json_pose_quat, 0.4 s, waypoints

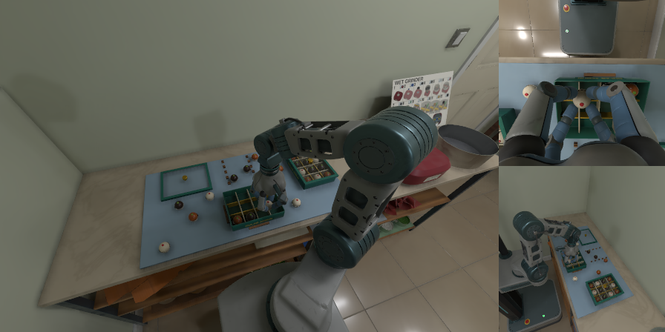R 375 -38 93, -11 -1 -99, 69 72 -8, 28, tips 0 -24 157, 24 0 157, 0 23 157, -24 0 157. Base. Camera 17 141 705, 66 -20 -73, -29 -96 0
{"arm": {"position": [0.375, -0.038, 0.093], "rotation": [0.049, -0.373, -0.926, 0.024], "gripper": 0.028, "thumb": [0.000, -0.024, 0.157], "index": [0.024, 0.000, 0.157], "middle": [0.000, 0.023, 0.157], "ring": [-0.024, 0.000, 0.157]}, "base": [0.000, 0.000, 0.000]}

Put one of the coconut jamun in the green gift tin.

{"arm": {"position": [0.378, -0.020, 0.061], "rotation": [0.054, -0.373, -0.926, 0.020], "gripper": 0.013, "thumb": [0.000, -0.020, 0.156], "index": [0.018, 0.000, 0.155], "middle": [0.000, 0.018, 0.155], "ring": [-0.020, 0.000, 0.156]}}
